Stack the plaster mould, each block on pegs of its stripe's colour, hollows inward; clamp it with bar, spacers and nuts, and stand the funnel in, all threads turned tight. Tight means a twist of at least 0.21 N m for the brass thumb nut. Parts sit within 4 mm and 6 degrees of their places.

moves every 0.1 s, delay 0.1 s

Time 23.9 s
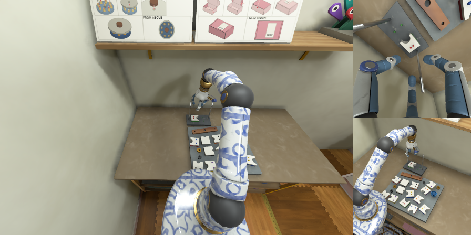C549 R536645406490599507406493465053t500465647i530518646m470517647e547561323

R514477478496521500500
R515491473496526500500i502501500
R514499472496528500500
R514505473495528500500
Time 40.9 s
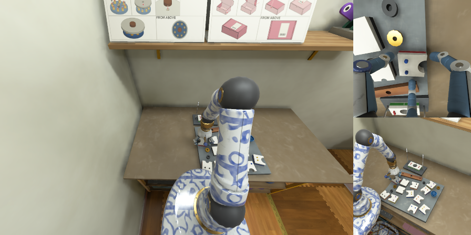C549 R543683353504600499420504559080t500452646i542524647m458524646e538550312

R500507500
hold
R500500499
Rt500503500i498499500m502499500
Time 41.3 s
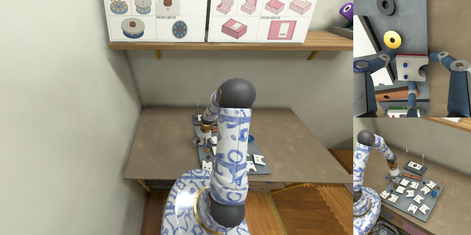C549 R543685353504600499420504559080t500452646i542524647m458524646e538551314

Rt500509500i493496500m507496500
Rt500501500i498499500m502499500
Rt500505499i493496499m507496499
Rt500504500i497498500m503498500
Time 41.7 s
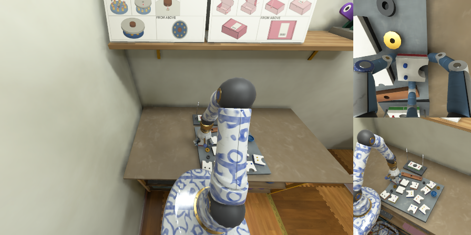C549 R543685353504600499420504559072t500456646i538522647m462522647e538551313

Ri496497500m504498500
Rt500501500i498498500m501499500
Rt500504499i494496499m506497499
R500499500t500506499i491494498m508495498
R500494500
R500487500t500507499i491494498m508496499
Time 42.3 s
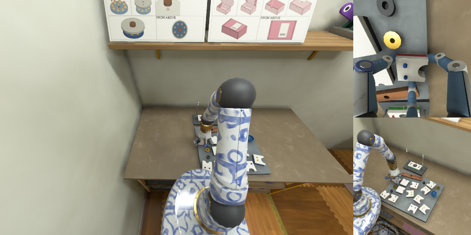C549 R543685353504600499420504559066t500458646i535521647m466519646e538551313

R500481500t500508499m507496499
R500477500
R500479500
R500485500
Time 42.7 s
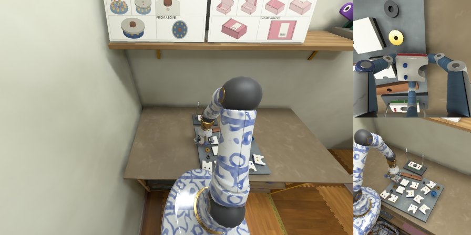C549 R543677353504600500420504559065t500458647i535521646m467519646e538547308

R501492500
hold
hold
Ri492493498
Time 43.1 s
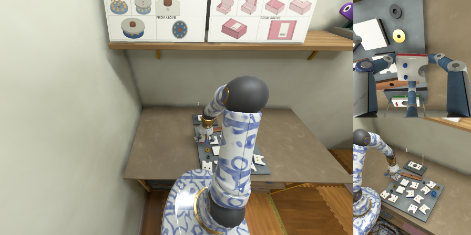C549 R543673353504600499420504559065t500459647i535521646m467519646e538545305

R500499501
R502493507
R504485515500499500500
R507474525500498500500
R510466533500498500500
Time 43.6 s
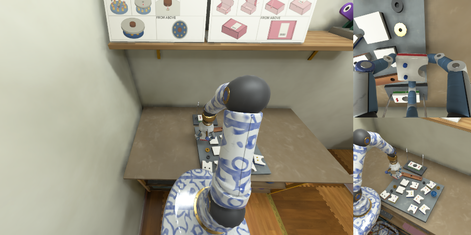C549 R545667359504600499419504558065t500458647i535521646m467519646e539544305

R511461538500498500500
R511460539500497500500
R512460539500497500500
R512461539501497500500
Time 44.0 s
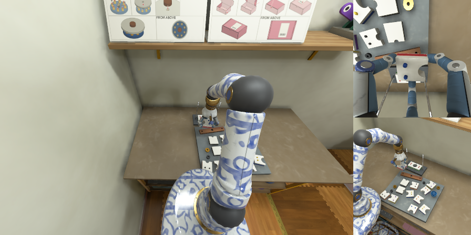C549 R549652373504600499417504555065t500458647i535521646m467519646e541545305

R512463540501497500500
R513465543501497500500i492492498
R514472546500497500500
R514482549
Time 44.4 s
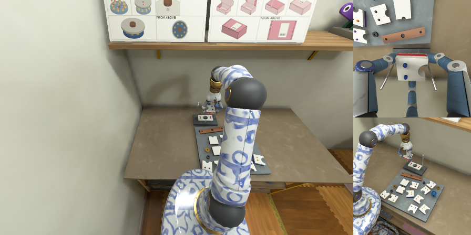C549 R555636394504600500414503551065t500458647i535520646m467519646e544553315

R513502544501498499500
R512523536501498499500
R510539521
R508549509
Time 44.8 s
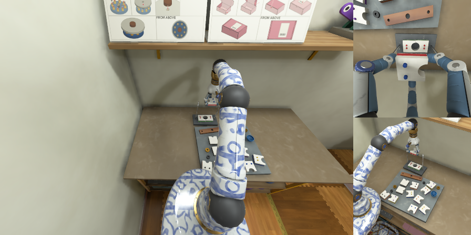C549 R559640408504600500413504549065t500458647i535520646m467519646e547566327

R506552502
R505552500
R505551500
R505546499
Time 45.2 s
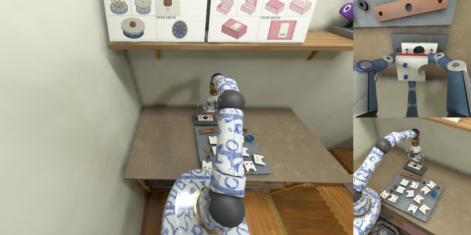C549 R562662409505600500413504549064t500458647i535520646m467519646e549574332

R504536499m505495498
R502525500
R501512500
R500503500
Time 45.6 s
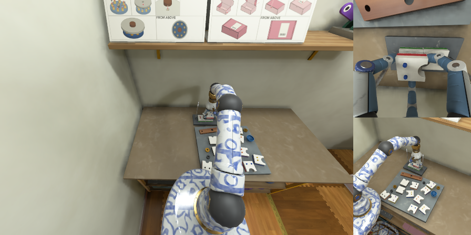C549 R563676409505600500413504549064t500458647i535520646m467519646e550581335

hold
hold
R501503500
R503506500499500500500
R502507500
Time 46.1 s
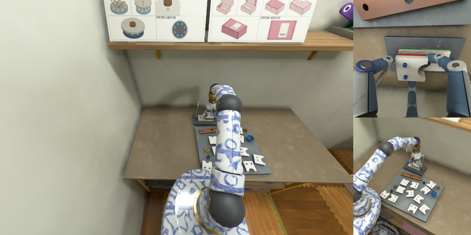C549 R563677409505600500413504549064t500458647i535520646m467519646e550581335

R501506500
R500506500m505496499
R500506500
R500504500
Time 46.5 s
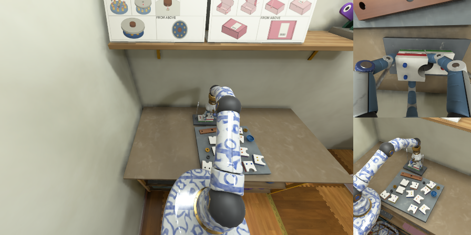C549 R564680409505600499413504549065t500458647i535520646m467519646e550583336

hold
R500501499
hold
Rt500506499i494494499m503497500
Rt500502500i498498500m501499500
Rt500499500i501500500m499500500
R500501500t500499500i501501500m499501500
Rt500498500i502501500m498501500
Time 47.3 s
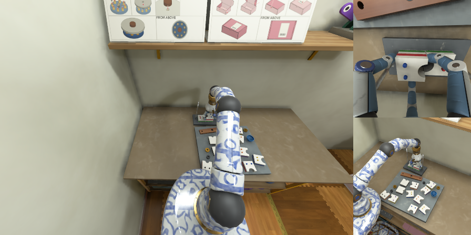C549 R564680409505600499413504549067t500457647i536521646m466519646e550584336

Rt500498500i502501500m498501500
Rt500496500i504502500m497502500
Rt500497500i505502500
Rt500499500
Ri505502501
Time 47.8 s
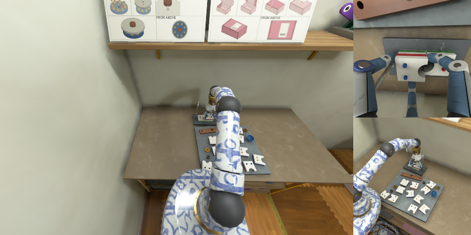C549 R564681409504600499413504549073t500453647i538522646m463521646e550584336

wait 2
R500491500
R499480500
R498467500i500500499m498501500
R496457500i498499500
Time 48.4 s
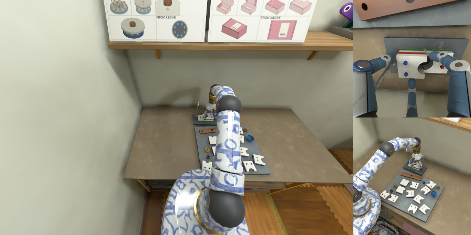C549 R564675409505600499413504549076t500453647i542524647m462521646e550580334

R494450500t500501500m498501500
R493446499m499501500
R493444499i499500500
R494445498t500497500i502502500m497502501
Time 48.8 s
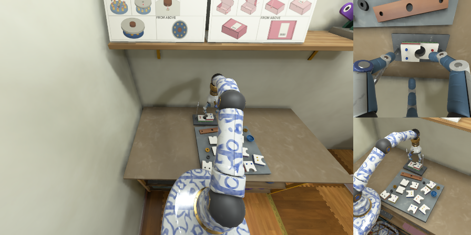C549 R562657409505600500413504549076t500454647i540523647m461522646e549573331

R499450488500506500500
R507460475500512500500m497502500
R516475462501518500500e497461468
R522491454502522500500
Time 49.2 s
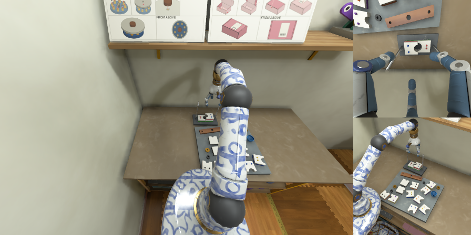C549 R562634402505600500419504559081t500451647i542524647m458524647e547558320

R524502450502525500500
R525508450501526500500
R525513451501526500500
R524517453501525500500
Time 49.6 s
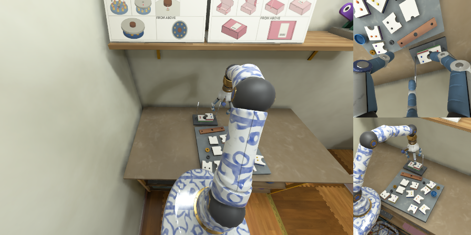C549 R573636381505600502446501584082t500451647i542525647m457525647e547545305

R523521453502525501500
R523525454502525501500
R522526456501524500500
R522527456501524500500
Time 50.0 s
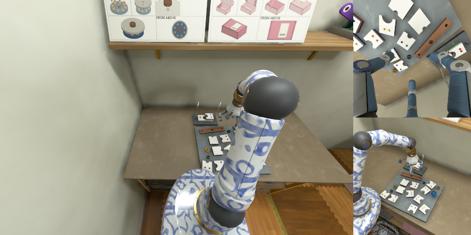C549 R581644364505600503476498597082t500451647i542525647m457525647e548541298

R522526456502524501500
R522526455502525501500
R522526456502524501500
R522527456502524501500
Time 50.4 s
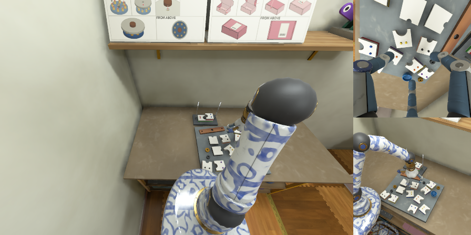C549 R591655345505600504512495599082t500451647i542525647m457525647e550539293

R522526456502524500500
R522526456501524500500
R522525457501524501500
R520523461502522501500
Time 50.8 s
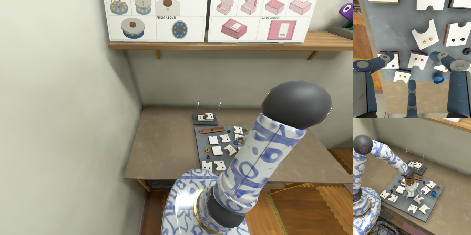C549 R600667327506600505547493588082t500451647i542525647m457525647e557540292

R515517470502516501500
R509511480501511500500
R504506491
R501502497
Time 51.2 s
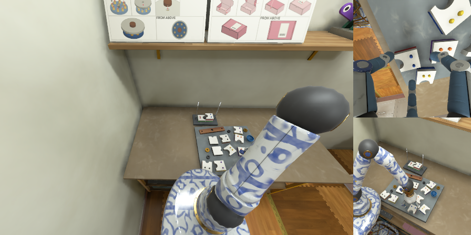C549 R607674314506600506567491573082t500451647i542525647m457525647e565542291

hold
hold
R500506501
R500513501
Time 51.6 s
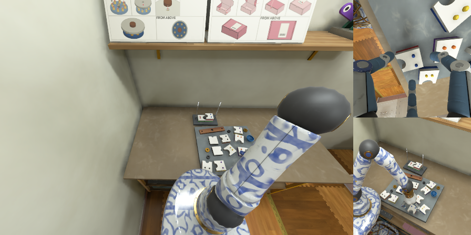C549 R607675313506600506568491573082t500451647i542525647m457525647e565543291

R500517500
R500517500
R500515500
R500512500
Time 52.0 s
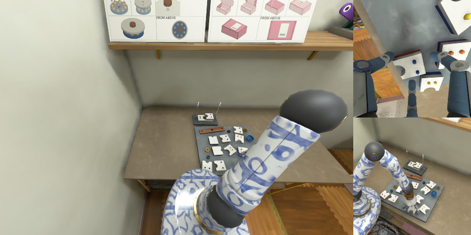C549 R607683313506600506568491573082t500451647i542525647m457525647e571547294

R499507500
hold
R500502500t500505500i495497500m505497500
Rt500511500i490494500m510494500
Rt500501500i499499500m501499500
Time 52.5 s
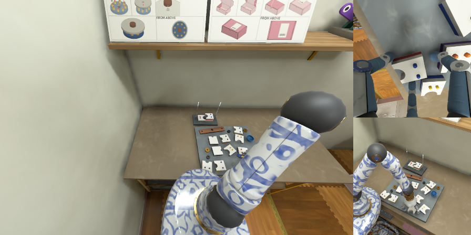C549 R607685313506600506568492573081t500452647i541524647m458524647e573548295

Rt500507499i495497499m505497499
Rt500510498i493495498m508495498
Rt500511499i491495498
Rm507496499
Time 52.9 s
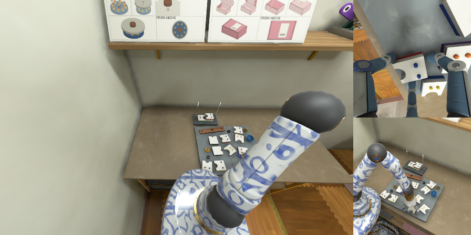C549 R607685313505600505568492573068t500455646i534520646m464521646e573548295

Rt500510499i496498499m507494499
R501497501
R501492501m506493499
R500484500t500507499
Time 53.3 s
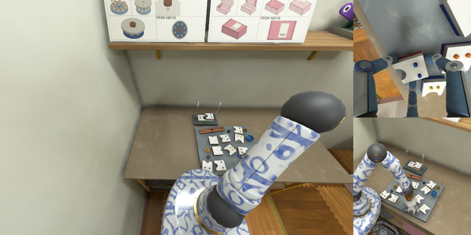C549 R607684313506600506568492573062t500458646i530517645m466522646e572548295

R499477500
R499477500m507491498
R500482500
R501489500t500508499i496498500m507491498
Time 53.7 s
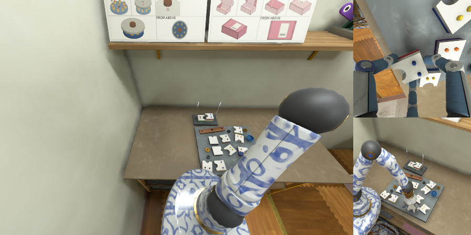C549 R607675313506600506568491573060t500459646i529517645m466521646e565542291

hold
R500499500
hold
hold
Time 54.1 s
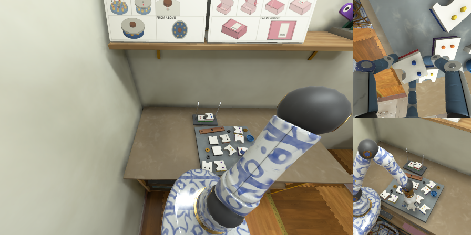C549 R607674313506600506568491573060t500459647i528517646m466521646e564542291

R496496507500497500500
R491491516500493501500
R484486528499488501500
R480482537499484501500
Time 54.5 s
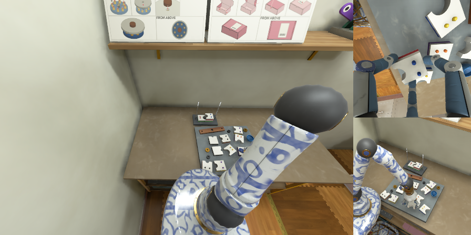C549 R605671317505600506563492577060t500459647i528517646m466521646e562541291

R477479541500482501500
R476477543501482501500i497500499m506492498
R476478543501482501500
R476478544500481502500
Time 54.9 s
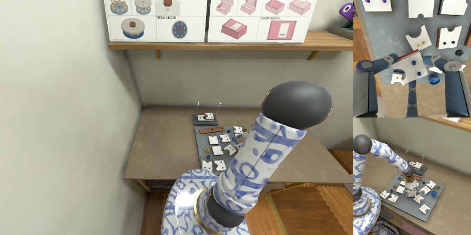C549 R595662335502600507541493591060t500459647i528517646m466521646e555540292

R476478544501481502500
R477478543501481501500
R476478543501481501500
R476478543501481501500
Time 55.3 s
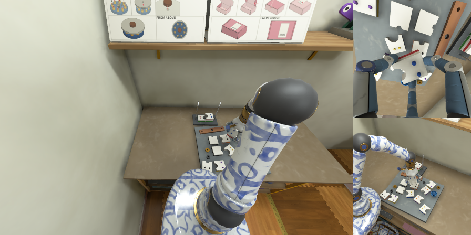C549 R584653353499600507514493599060t500460647i528518645m465521646e551540294

R476478543502481501500
R476478543502481501500
R476478543502481501500
R477478543503482501500
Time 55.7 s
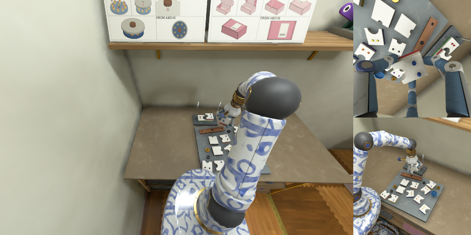C549 R574644372495600508486491599060t500460647i528518645m465521646e549542299

R476479543503482501500
R475481544502481501500
R475484545503481501500
R476490544503482501500t500508498i500499500m508492498
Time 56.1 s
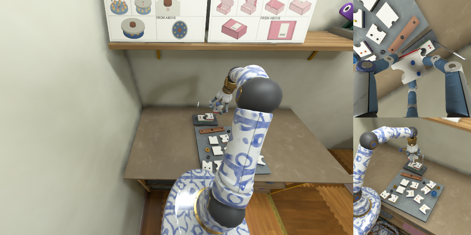C549 R563635390492599509460489591059t500460647i527518645m465520646e549548308

R476503541503483501500
R478518534503486500500
R485533521502492500500
R490543509
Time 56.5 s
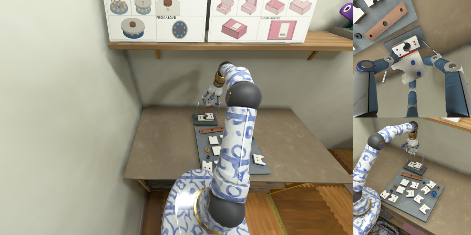C549 R553639406489599510440486579059t500460646i527517645m466521646e549558320

R493547502e496513511
R494548500
R494547500501500500500
R495543501
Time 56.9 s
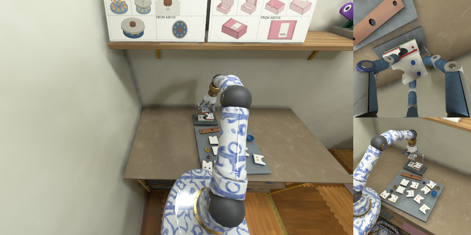C549 R550658407488599510440485578059t500460646i527517645m466521646e548565326

R496533500
R497522500
R498511499i499500500m506491498
hold
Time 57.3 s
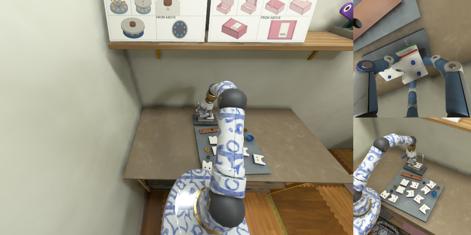C549 R549671407488599510440485578059t500460646i527517645m466521646e548570330

R500499500
hold
hold
R498501502500502501500
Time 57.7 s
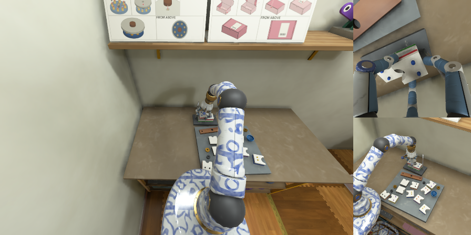C549 R549672407488599510440485578059t500460646i527518645m466521646e548571330

R496503504500504502500
R497507504500503502500
R499509501
R501510501
